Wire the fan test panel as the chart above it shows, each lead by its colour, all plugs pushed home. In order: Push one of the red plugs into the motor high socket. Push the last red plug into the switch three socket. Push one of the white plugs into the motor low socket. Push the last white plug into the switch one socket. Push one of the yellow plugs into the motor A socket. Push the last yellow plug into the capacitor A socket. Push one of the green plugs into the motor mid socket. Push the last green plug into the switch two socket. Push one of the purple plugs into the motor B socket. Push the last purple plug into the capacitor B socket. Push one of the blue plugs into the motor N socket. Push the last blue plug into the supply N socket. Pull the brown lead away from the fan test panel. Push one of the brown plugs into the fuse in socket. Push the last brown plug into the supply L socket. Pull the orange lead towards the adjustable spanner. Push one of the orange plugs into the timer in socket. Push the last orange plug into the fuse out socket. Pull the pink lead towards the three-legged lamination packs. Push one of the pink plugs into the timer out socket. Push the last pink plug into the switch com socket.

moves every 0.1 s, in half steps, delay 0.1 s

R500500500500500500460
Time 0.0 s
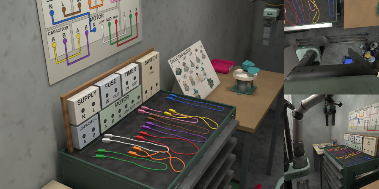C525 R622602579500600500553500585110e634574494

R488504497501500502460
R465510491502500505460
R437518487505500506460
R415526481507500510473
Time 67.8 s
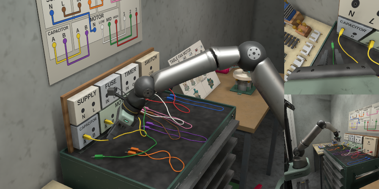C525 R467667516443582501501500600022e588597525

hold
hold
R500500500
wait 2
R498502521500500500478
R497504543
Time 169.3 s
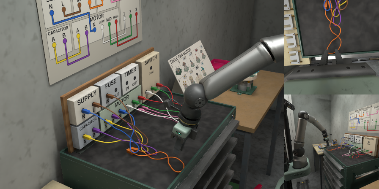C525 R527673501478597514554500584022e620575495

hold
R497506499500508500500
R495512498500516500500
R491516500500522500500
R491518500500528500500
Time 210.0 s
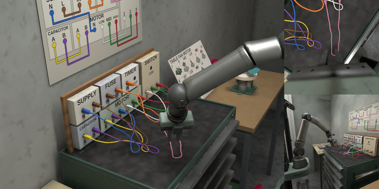C525 R524673524495592538599501511022e607577490

R502486611519490503500
R501486609518490501500
R500486603516492502500
R499486590514492502500
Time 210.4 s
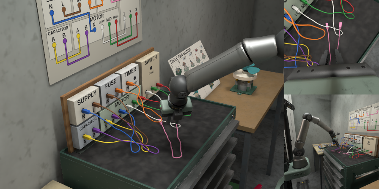C525 R525670548491587549598500518022e607578494

R501488570512494503500
R500492548510496502500
R501496526
R500500509
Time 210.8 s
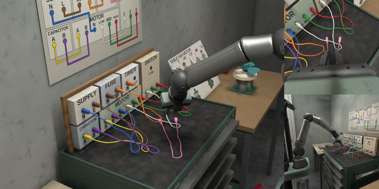C525 R525668562488582556598500522022e606579497

hold
hold
hold
R492510506
R483522512
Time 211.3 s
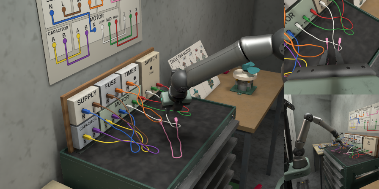C525 R525668563488582556598500522022e606579497

R474534516
R472538517
R477534517
R484524514
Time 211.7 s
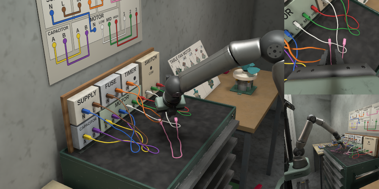C525 R519676567488582556598500522022e599582501

R492512506
R496504502
hold
hold
hold
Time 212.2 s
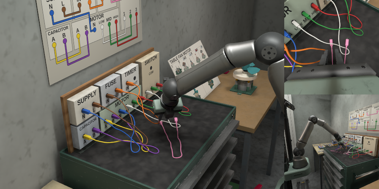C525 R518678568488582556598500522022e596584503

R504520498500498500500
R506538495
R504540500500498500500e488508512
R500534509
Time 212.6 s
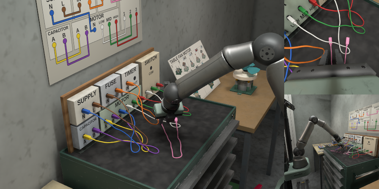C525 R518683567487582556597500523022e595584503

R496526520
R490516526
R490508531
R491504533
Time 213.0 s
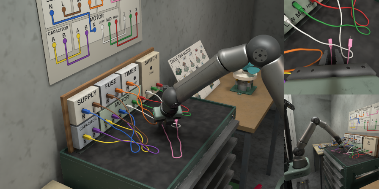C525 R517688572487582556597500523022e591587507

R491502533
R492500532
R496500520
R499500507
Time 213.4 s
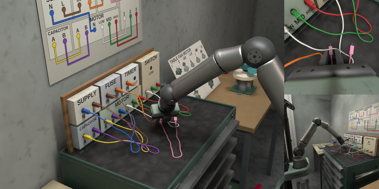C525 R515689579487582555597500523022e589589511

hold
hold
R500500500500500500478
hold
hold
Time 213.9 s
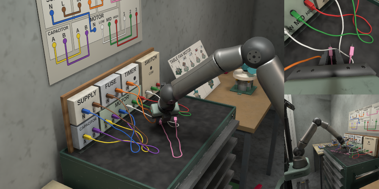C525 R515689580487582556597500523013e589590511

hold
hold
hold
R503500483
R509498465
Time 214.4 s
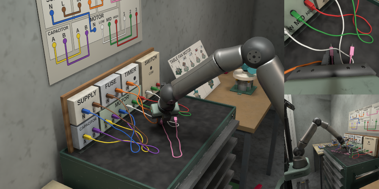C525 R515689579487582556597500523012e589590511

R510496454
R511494451
R512488453500498500500
R510476458500492500500
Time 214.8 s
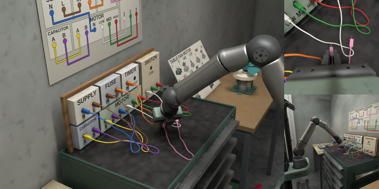C525 R518687569486582556597500523012e591586506

R507446471500482500500
R503418483500474500500
R499414498500470500500
R491422515500466500500
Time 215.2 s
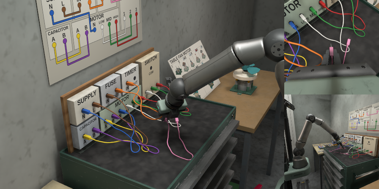C525 R519674563478582553592500538012e601581501

R489432544500466500500
R489438568501468502500
R482446583501468502500
R475450586502466499500
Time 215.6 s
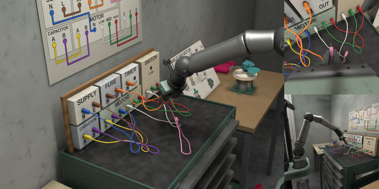C525 R516659574465582546580501560012e609579503

R463458583502464499500
R449466576503464501500
R445474567501468502500e481544585
R447480557501474502500
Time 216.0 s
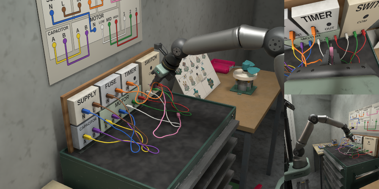C525 R507650592454581536561500579012e608584518

R457488541503486501500
R465496525502494499500
R480498509
R493500503
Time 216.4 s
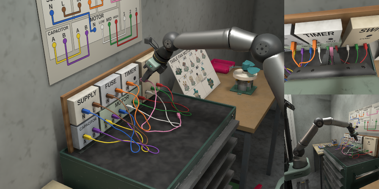C525 R498648600451581531553500585012e602593530

R500498500501500502500
hold
hold
hold
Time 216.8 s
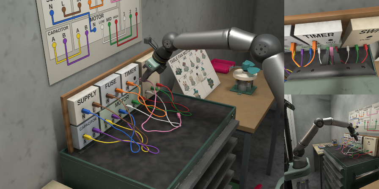C525 R498648601450581531553500585012e602593531

hold
hold
hold
hold
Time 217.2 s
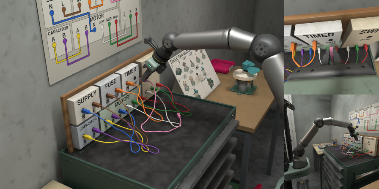C525 R498648600450581531553500585012e602593531

hold
hold
hold
hold
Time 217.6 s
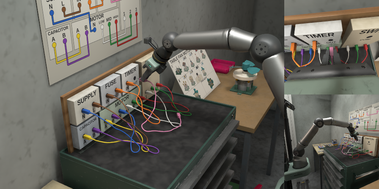C525 R498648600450581531553500585012e602593531

hold
hold
R491500504
R483502510
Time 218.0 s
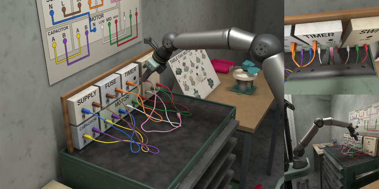C525 R498647601450581531553500585012e602593531

R482504513
R482500513
R479498512
R476500515502500504500
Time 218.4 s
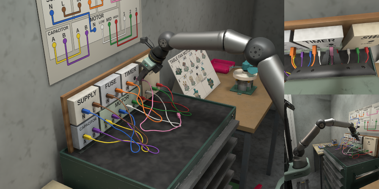C525 R494648603451581531553500585012e598597533

R472500517
R468502521505500506500
R472502517
hold
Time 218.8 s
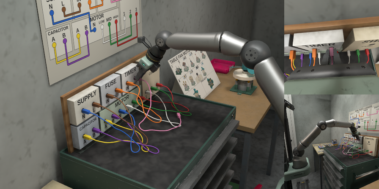C525 R492648604451581531553500585013e594600535

hold
hold
R490502507502500504500
R498502501501500502510
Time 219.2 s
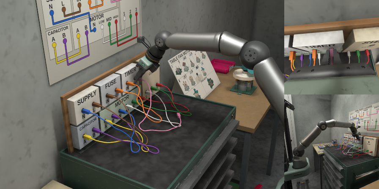C525 R491648605451581531553500585012e594600535

R500502500
hold
R502500499
R501498497
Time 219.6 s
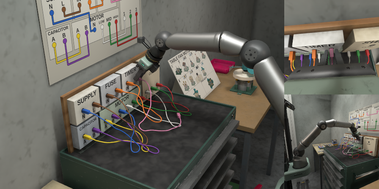C525 R491648605450581531553500585022e595599535

R508482494
R517468488500502500500
R528464479500508500500
R536472473499514498500
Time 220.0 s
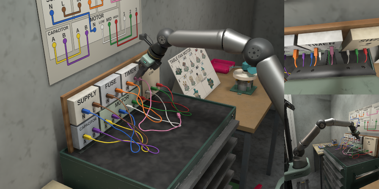C525 R494643603451581532555500584022e597597533

R536486473499524498500
R531504477500532500500
R533518476500532500500
R541524475499532498500
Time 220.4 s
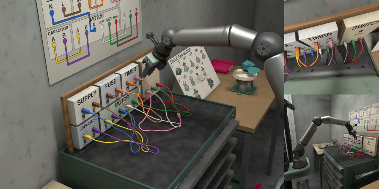C525 R501642597458581541570500571022e600589523

R550532469499534498500
R554540465500534500500
R562544461500534500500
R563548460497534499500
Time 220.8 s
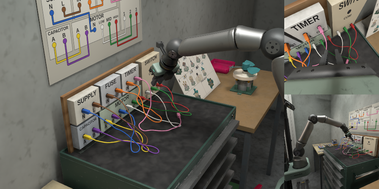C525 R513650590470581550586500551022e603583512

R559546465497534499500
R550538471499534498500
R538528476499530498500
R529520482500526500500
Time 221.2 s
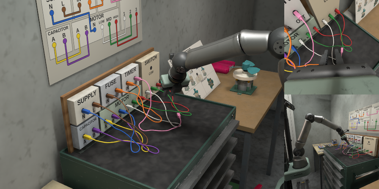C525 R525659582484582555596500528022e606580503

R519512489500520500500
R510508493499514498500
R505504498499508498500
hold
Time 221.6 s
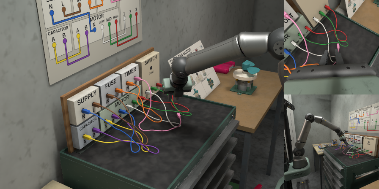C525 R529662580492582557599500514022e605580501

hold
hold
R510508502
R521514504500502500500
R531520506
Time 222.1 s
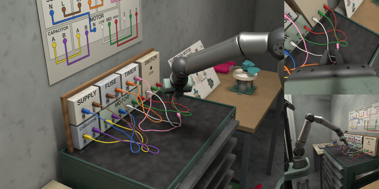C525 R530662580492582557599500514022e605580501

R535524509
R532520508
R524514505
R512508501
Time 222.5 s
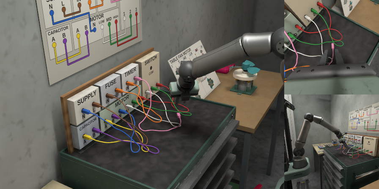C525 R537667582493582557599500513022e607579501

R504504500
hold
hold
hold
R498520505500502500500
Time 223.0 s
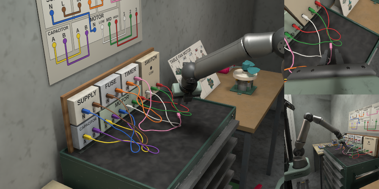C525 R539668582493582557599500513022e608579501

R495542509e483510521
R494558511
R495564513
R492558512
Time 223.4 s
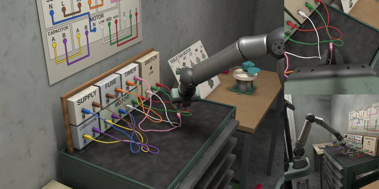C525 R538676583494582557599500512022e604581504

R495546513500502500500
R498534516
R496526521
R498514525
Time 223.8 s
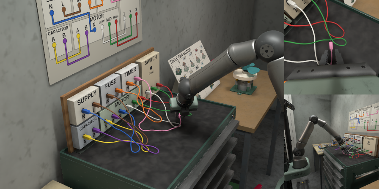C525 R537687587494582557599500511022e598584509

R497504528
R497500519
R499502507
hold
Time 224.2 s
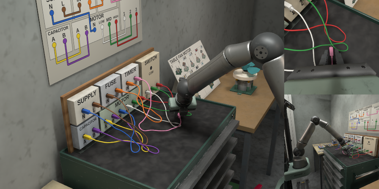C525 R536689592494582557599499511022e596586512

hold
R500498500500500500478
hold
hold
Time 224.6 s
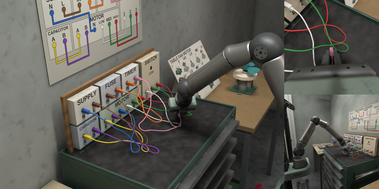C525 R536689592494582557599500511012e596587512

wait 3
R502498484
R504494465
R504484456
R506472460
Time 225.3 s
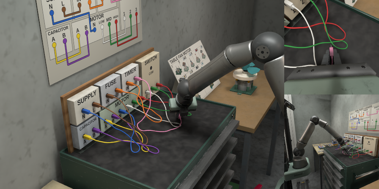C525 R537688588494582557599500511012e597585510

R506444469
R504420480498498501500
R501428502500486500500
R495450524500472500500
